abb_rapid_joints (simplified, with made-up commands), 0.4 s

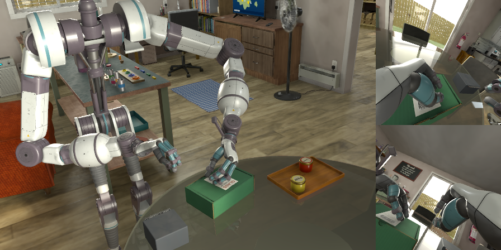R joints 13 21 -51 115 108 37 -98, 543 103 171, 80 27 -53, 51 16 85, 14, tips 21 41 154, 30 75 155, 6 75 154. L joints 45 66 -71 102 -16 4 141, 597 232 103, 6 -82 -57, -100 -6 -1, 16, tips 21 -41 153, 30 -75 154, 6 -81 157. Torso joints 550. Camera 1587 -345 881, -81 40 -43, 48 88 -8
T_ROB_R: MoveAbsJ [12.7,20.6,-51.2,114.7,108.0,36.6,-98.1], v10, fine, tool0;
T_ROB_R: g_MoveTo 13.7;
T_ROB_R: Set_thumb [21.5,40.9,153.6];
T_ROB_R: Set_index [30.4,74.9,154.7];
T_ROB_R: Set_middle [5.9,74.9,154.1];
T_ROB_L: MoveAbsJ [44.7,66.3,-71.2,101.8,-16.3,3.9,141.2], v10, fine, tool0;
T_ROB_L: g_MoveTo 16.2;
T_ROB_L: Set_thumb [21.4,-41.3,153.1];
T_ROB_L: Set_index [29.6,-74.7,154.4];
T_ROB_L: Set_middle [6.2,-81.2,156.5];
Set_torso [549.6];

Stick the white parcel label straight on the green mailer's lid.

T_ROB_R: MoveAbsJ [12.8,20.5,-51.3,114.7,108.1,36.6,-98.4], v10, fine, tool0;
T_ROB_R: g_MoveTo 13.6;
T_ROB_R: Set_thumb [21.6,40.9,153.6];
T_ROB_R: Set_middle [5.9,74.7,154.2];
T_ROB_L: MoveAbsJ [33.0,69.3,-61.2,105.2,-15.0,5.3,137.1], v150, fine, tool0;
T_ROB_L: g_MoveTo 13.2;
T_ROB_L: Set_thumb [21.8,-41.3,153.8];
T_ROB_L: Set_index [29.7,-74.8,155.0];
T_ROB_L: Set_middle [5.1,-74.3,154.8];
